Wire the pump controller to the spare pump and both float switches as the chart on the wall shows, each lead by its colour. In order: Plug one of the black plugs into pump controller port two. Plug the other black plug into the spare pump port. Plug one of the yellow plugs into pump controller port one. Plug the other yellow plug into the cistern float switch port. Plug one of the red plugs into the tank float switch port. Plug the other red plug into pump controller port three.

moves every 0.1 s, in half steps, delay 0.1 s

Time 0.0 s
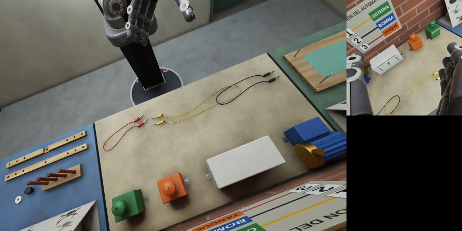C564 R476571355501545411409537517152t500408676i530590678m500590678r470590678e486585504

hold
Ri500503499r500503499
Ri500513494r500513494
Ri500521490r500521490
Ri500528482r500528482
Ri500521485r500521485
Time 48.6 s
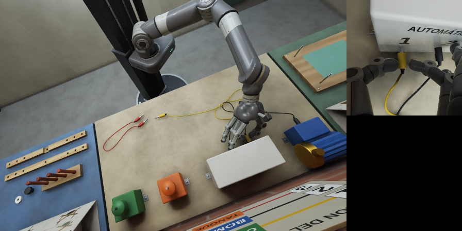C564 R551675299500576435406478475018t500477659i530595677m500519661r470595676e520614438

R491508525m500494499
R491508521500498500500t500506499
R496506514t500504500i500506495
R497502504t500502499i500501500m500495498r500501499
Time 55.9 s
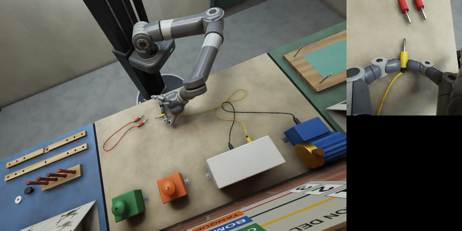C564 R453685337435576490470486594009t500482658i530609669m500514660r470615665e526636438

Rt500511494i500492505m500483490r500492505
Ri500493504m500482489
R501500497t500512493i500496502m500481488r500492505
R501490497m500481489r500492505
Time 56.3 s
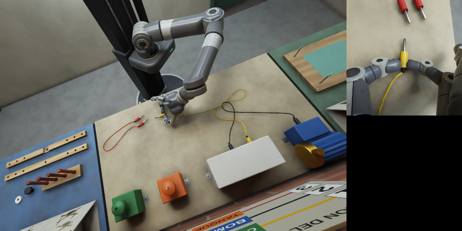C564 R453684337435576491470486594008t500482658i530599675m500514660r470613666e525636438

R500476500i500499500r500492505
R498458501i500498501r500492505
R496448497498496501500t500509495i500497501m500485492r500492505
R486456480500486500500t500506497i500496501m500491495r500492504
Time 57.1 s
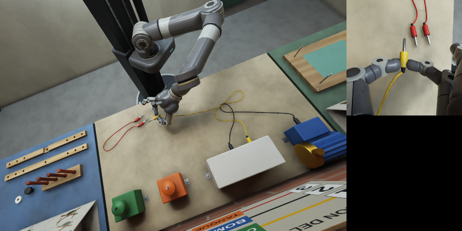C564 R447672328439576478452487587008t500482658i530595676m500514661r470595676e524626436

R463500447498464501500t500510494m500484491
R464498449498464501500t500511493m500482489
R464498449498464501500t500512493m500481488
R464498449498462501500
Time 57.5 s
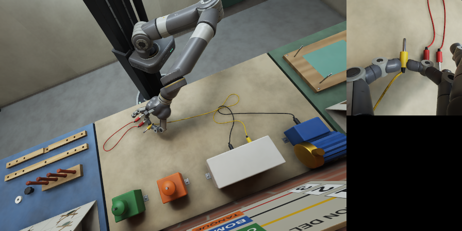C564 R440672316447576462430486570008t500482658i530595676m500514661r470595676e520617431

R463500447499462498500
R463500447499464498500
R463500447500464500500
R464500449498464501500
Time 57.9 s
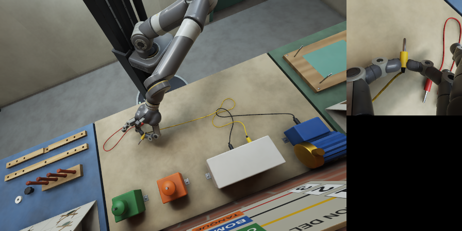C564 R432672304459576450414486549008t500482658i530595676m500514661r470595676e510598423

R463498447497464499500e396400453
R464498449499464498500e381406452
R464498449499464498500e377420452
R464496449499464498500e386442452
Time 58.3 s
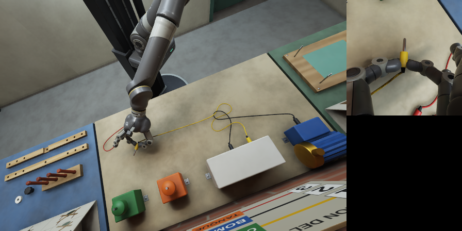C564 R424672292474576441404486524008t500482658i530595676m500514660r470595676e489578412

R464496449500464500500e405466450
R465496446497466499500e416480449
R465496446497466499500
R463496447499464498500
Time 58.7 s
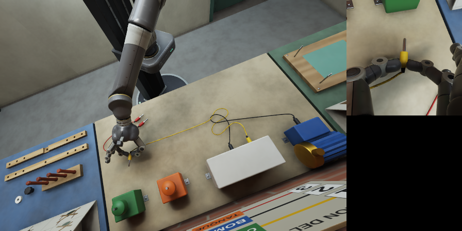C564 R417672280490576436401486498008t500482658i530595676m500514660r470595676e468570400

R465496446499464498500
R469500444499466498500
R473506444499470498500
R488514450499480498500
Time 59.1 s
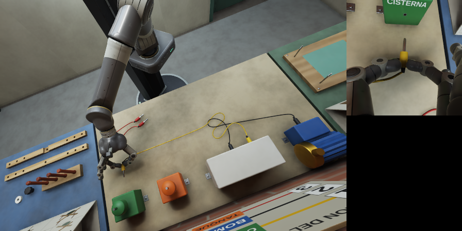C564 R410672268507576436405486473008t500482658i530595676m500514660r470595676e454573388

R503518461
R510514476m500482489
Rt500511494i500499500m500484491r500499500
Rt500507496i500498501m500489494r500498501
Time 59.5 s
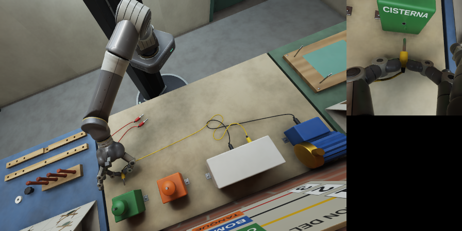C564 R410675261511576436407486467008t500482658i530595676m500514661r470595676e451578379

Rt500506496i500499500m500491495r500499500
hold
Ri500501500r500501500
R501500497t500507496m500489494
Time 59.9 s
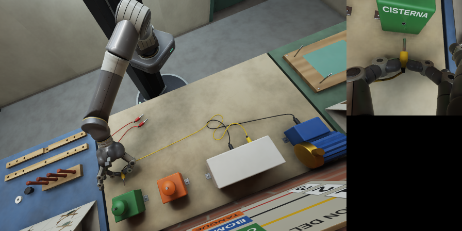C564 R410675261511576436407486467008t500482658i530593677m500514661r470593677e451578379

R509500483501498502500t500508495i500501500m500488493r500501500
R515502469504498503500m500487493
R515502469
R511502475
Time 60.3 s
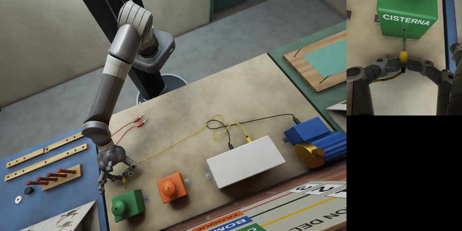C564 R412675256511577438407486466008t500482658i530594677m500514661r470594677e452581377

R507498480500500500500
R508500482
R506500483
R506498485
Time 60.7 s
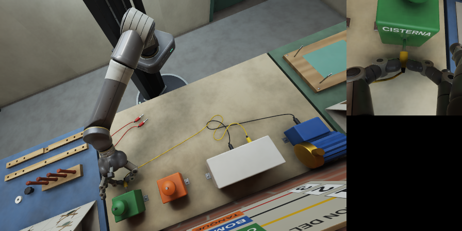C564 R414675252511578438407486466008t500482658i530594677m500514661r470594677e453584374

R505500488
R507498487
R509498483t500510494m500485491
R509500483t500511493m500482489
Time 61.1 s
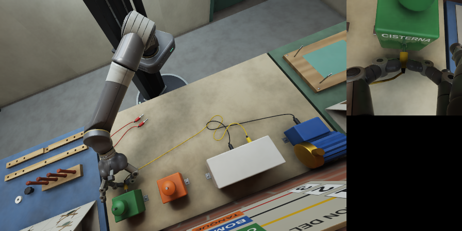C564 R414675249511578438407486466008t500482658i530594677m500514661r470594677e453586373

R506500490t500513492m500480487
Rt500514491m500477486
R503500494t500516490m500475484
Rm500474483
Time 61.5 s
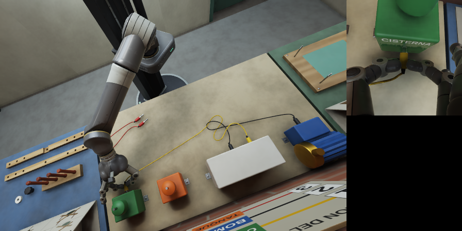C564 R415675248511578438407486466008t500483658i530594677m500514660r470594677e453587372

hold
hold
R503500498
R503500501t500513493m500480488
Rt500504498m500493497
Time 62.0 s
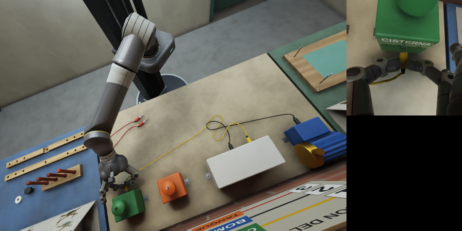C564 R415675248511577438407486466008t500483658i530594677m500514661r470594677e453587372

Rt500499500m500501500
Rt500497500m500502500
Rt500496500m500504500
R500500500t500496500
Rt500498500
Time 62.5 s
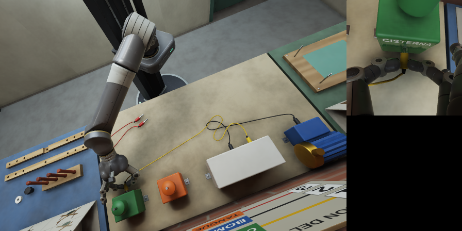C564 R415675248511577438407486466013t500480658i530594677m500516661r470594677e453587372

Ri500507497m500502500r500507497
R499500503t500501500i500517491r500517491
R493502513i500517491r500523486
R489506522t500505499i500524483m500495499r500524483
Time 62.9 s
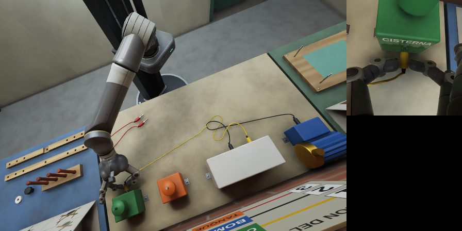C564 R415675249511577438407486466016t500479658i530605672m500518661r470605672e453587372

R489508525t500506499m500494499
R491506521t500505500
R494504515t500502499i500504496m500497498r500502498
Rt500506497i500496503m500490495r500497503
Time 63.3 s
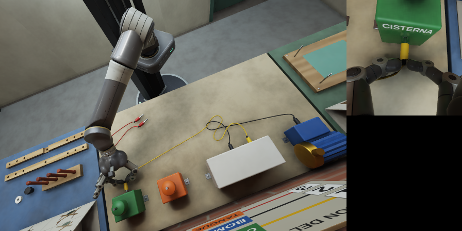C564 R413677253511577437407486466009t500483659i530624658m500515660r470624658e452584374

R503502496t500507495i500493506m500489494r500493506
R505500488i500492506r500492506
R508500482t500506497i500492506m500492497r500492506
R512500477i500492506r500492506
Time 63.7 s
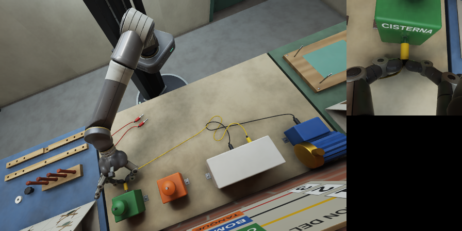C564 R413677252511578438407486466005t500484658i530617663m500512659r470617664e452585374

R512500473t500506497i500492505m500492497r500492505
R515502469t500507496i500492505m500491496r500492505
R514502476500498500500i500492505m500492497r500492505
Ri500492505m500491497r500492505
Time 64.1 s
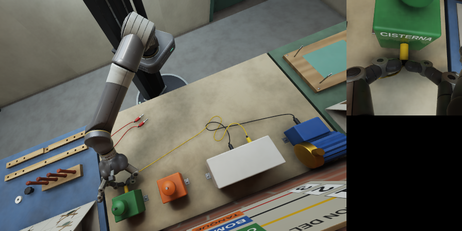C564 R414677249511578438407486466005t500483658i530607670m500511657r470607670e453587372

R508500489t500508496i500492505r500492505
Ri500492504
R508500491i500495502
R506500494t500505497i500505497m500495499r500505497
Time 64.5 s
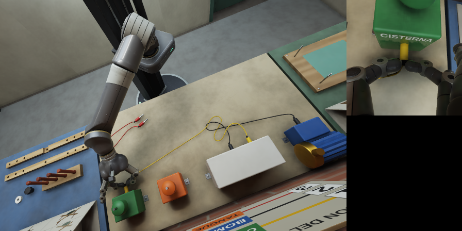C564 R414677249511578438407486466005t500483658i530598675m500511657r470599675e452587372

R504500503t500498499i500517490m500503501r500518489
R498490517t500494500i500521486m500509502r500519488
R490478535t500493500i500522485m500510502r500514490
R479460556500498500500t500494500i500513490r500507494e497458539
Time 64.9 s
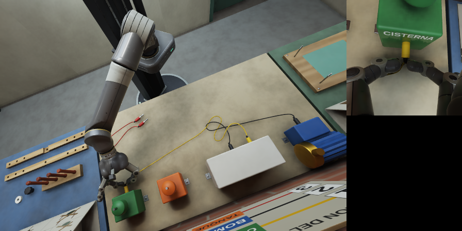C564 R414676252511577438407486466013t500480658i530613665m500516659r470615665e453585373

R475454567501496497500m500503501r500507494
R482466565501484497500t500499500i500503498r500507494
R486480561502470499500
R490494552503464501500
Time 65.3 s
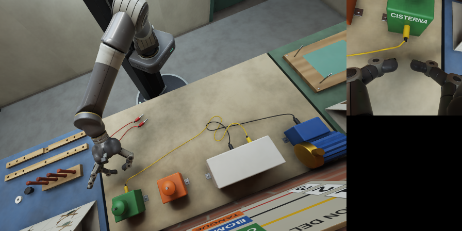C564 R410668266517577438410486458022t500476658i530624657m500521660r470623658e449575383

R495502544502462499500
R497504540502462499500
R495504540502462499500
R497504540502462499500
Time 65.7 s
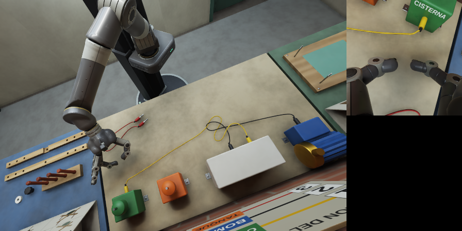C564 R409668276533577446425486435022t500476658i530625657m500521660r470624657e439571385

R497504540502462499500
R497504539502462499500
R497504539502462499500
R498506538502462499500
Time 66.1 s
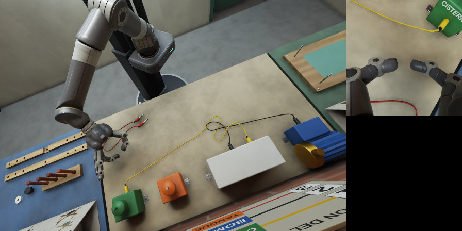C564 R408669285546578457447486417022t500476658i530625657m500521660r470624657e432571385

R498506538502462499500
R497504539502462499500
R497504540502462499500
R499504539502462499500
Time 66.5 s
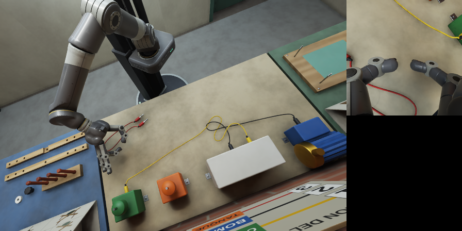C564 R408670295557578474476486404022t500476658i530625657m500521660r470624657e423572383

R498504538502462499500
R498504538502462499500
R498506538502462499500
R498506538502462499500
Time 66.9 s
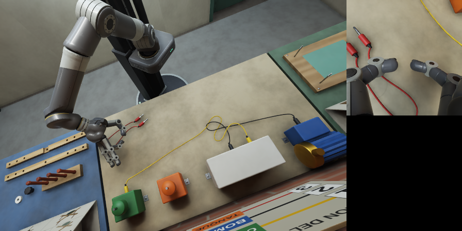C564 R408670303562578489500486401022t500476658i530625657m500521660r470624657e420574382

R498504538502462499500
R498504538503462501500
R499504539503462501500
R499504539500462500500
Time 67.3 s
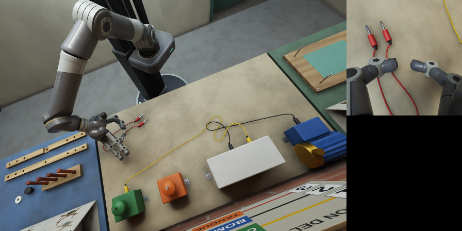C564 R408672312562578507528487405022t500476658i530625657m500521660r470624657e416575381

R499504539500462500500
R501506538502462499500
R502506536503464501500
R501504530503470501500
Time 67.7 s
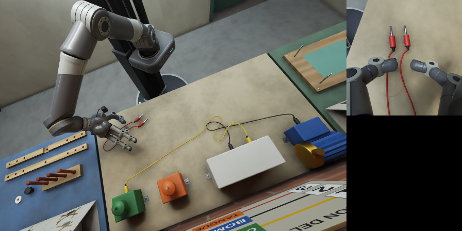C564 R408673321558578524553486417022t500476658i530625657m500521660r470624657e414576380

R500502525502478499500
R501502513502488499500e507502496
hold
hold
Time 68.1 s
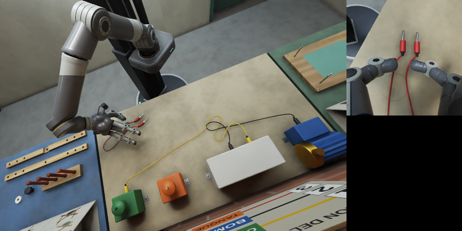C564 R408673325554578532564487425022t500476658i530625657m500521660r470624657e414576380

hold
R510512510500498500500
R525524520
R533530525
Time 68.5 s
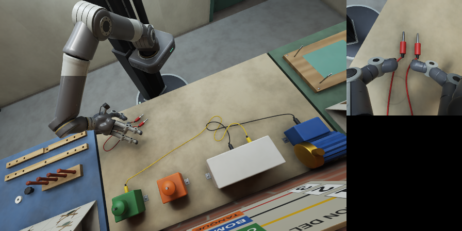C564 R410676327554578533565487425022t500476658i530625657m500521660r470624657e416575380

R532532524
R521528518
R512524509
R505522504
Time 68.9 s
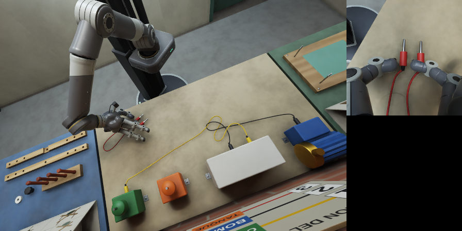C564 R415682331553578533565487425022t500476658i530625657m500521660r470624657e418574381

R501520502
hold
R500504500
hold
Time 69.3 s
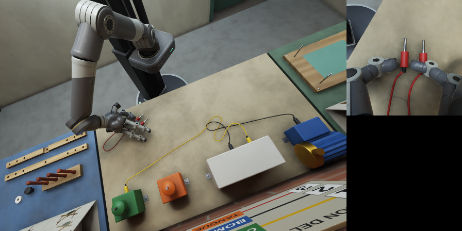C564 R416685331554578532565486425021t500476658i530625657m500521660r470624657e418575380

Rt500505500m500496501
Rt500506500
Rm500496501
Rt500504500m500495500
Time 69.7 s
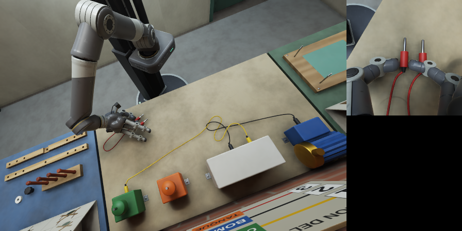C564 R415685331554578532565486425014t500480658i530625657m500517660r470624657e418575380

Rt500503500m500495500
Rt500503500m500495500
Rt500501499m500498499
Rt500505496i500497503m500491495r500495504
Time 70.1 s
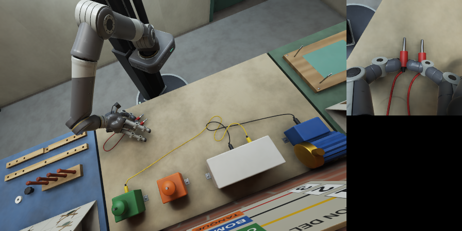C564 R415684331554578532565486425009t500482659i530625657m500514660r470624657e418575380

Rt500509493i500493506m500484490r500493506
Rt500510493i500492507m500483489r500493506
Rt500512493i500492506m500482489r500492506
Ri500492506r500492506
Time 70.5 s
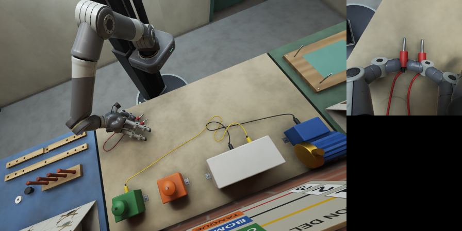C564 R415685331554578532565486425008t500482658i530617663m500514660r470617663e418575380

Ri500492506r500492506
Ri500492505r500492505
Ri500492505r500492505
hold
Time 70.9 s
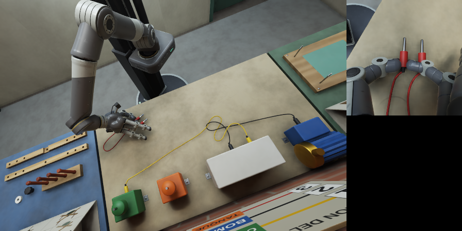C564 R416685331554578532565486425008t500482658i530609670m500514660r470612667e418575380

Ri500494503r500492505
R499500503i500494503r500492505
R499490503
R501476502i500494503r500492505
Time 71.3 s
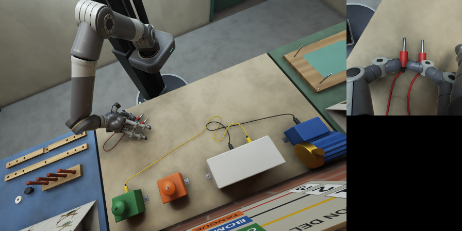C564 R416684331554578532565486425008t500482658i530601673m500514660r470610668e418575380

R500458500i500495502r500492505
R503448498503502501500t500509495i500495502m500486493r500492504
R509456488503514501500t500505497i500496502m500491496
R519470476500528500500i500498501
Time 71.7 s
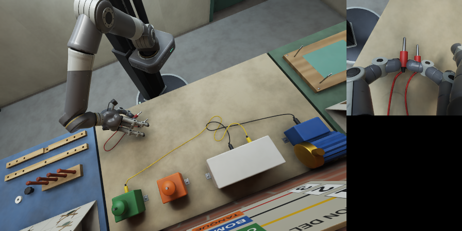C564 R416675331554578531563487424008t500482658i530595676m500514660r470599674e419572384

R524486473500534500500r500496501
R525496472500536500500t500507496m500489494r500497501
R525500470500536500500t500508496m500487493
R525498470499536498500t500509495m500486492
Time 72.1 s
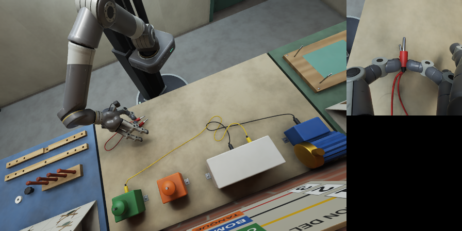C564 R421672324560578517542488410008t500482658i530594677m500514660r470595676e421569387

R525498472497536499500t500510494m500484490
R525500472498536501500t500511493m500482489
R525500472498536501500t500512493m500481489
R527498471498536501500
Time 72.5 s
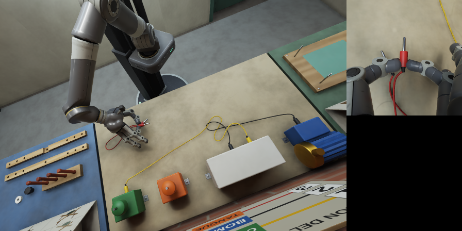C564 R428672316562578498512487402008t500482658i530594677m500514660r470594676e426566391

R525498472498536501500
R527500471498536501500
R525498472498538501500
R528498473498536501500
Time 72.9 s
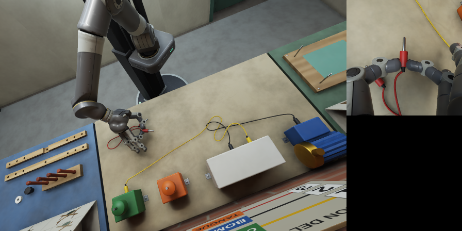C564 R433672310560578483488487402008t500482658i530594677m500514660r470594676e430564394

R527498471498536501500
R527500471498536501500
R527500471498536501500
R527498471498536501500
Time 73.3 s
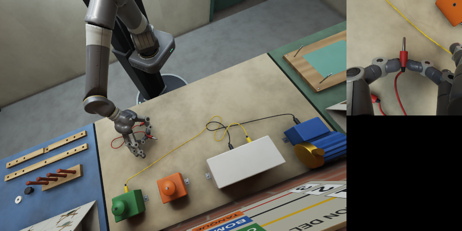C564 R439672303552578467462487409008t500482658i530594677m500514660r470594676e434561399

R529500470498536501500e532492524
R528500473499536503500
R530498472499536503500
R529498470498536501500
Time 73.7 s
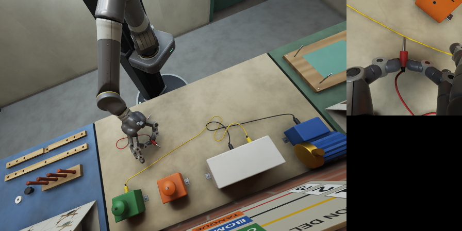C564 R444672296541579454438487423008t500482658i530594677m500514660r470594676e441560404

R529500470498536501500
R529500470499536503500
R531500469499536503500
R530500467499536503500
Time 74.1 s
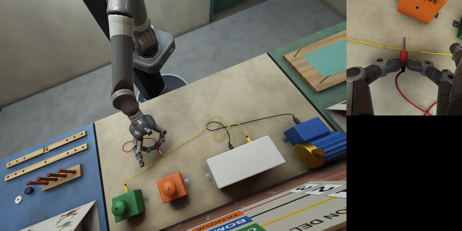C564 R450672289527579445419487443008t500482658i530594677m500514660r470594676e447560406

R529504465499534503500
R530506463498530501500
R525514463498518501500
R517518465
